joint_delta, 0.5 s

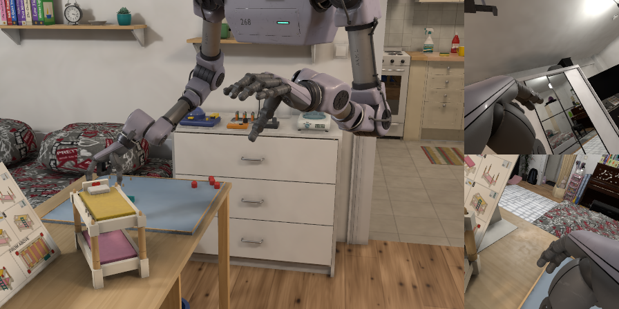R joints -33 25 97 -15 -32 88, 309 -444 139, 26 22 -94, 64 -77 0, 66, tips 15 6 124, 24 87 125, 5 87 125, -11 40 66, -27 38 60. L joints -17 7 137 22 -26 -4, 476 232 478, 80 -27 -54, -56 -1 -83, 96, tips 15 12 123, 26 -105 124, 5 -106 125, -16 -106 122, -40 -102 103. Torso joints 659. Base. Camera 1227 814 679, -74 -61 -28, -63 78 0

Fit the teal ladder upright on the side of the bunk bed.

R509507507501462331499t500500500i500500500m500500500r500500500l500500500 L500501500499500502500 B500500500
